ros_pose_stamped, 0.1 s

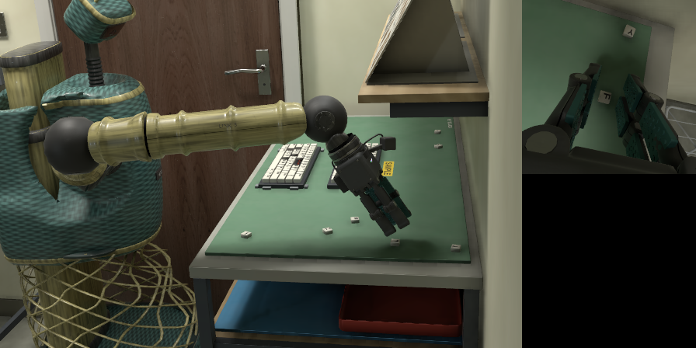R 856 -674 63, 54 -8 -84, -14 -99 0, 30. Base. Camera 804 -1936 600, -14 93 -33, 99 13 -7
pose: {position: {x: 0.8559, y: -0.6736, z: 0.0627}, orientation: {x: 0.956, y: -0.066, z: 0.286, w: 0.020}}
gripper: {position: 0.0300}
base: {forward: 0.0000, left: 0.0000, turn_left: 0.000}

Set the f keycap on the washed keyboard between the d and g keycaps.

pose: {position: {x: 0.8646, y: -0.6755, z: 0.0507}, orientation: {x: 0.956, y: -0.071, z: 0.285, w: 0.021}}
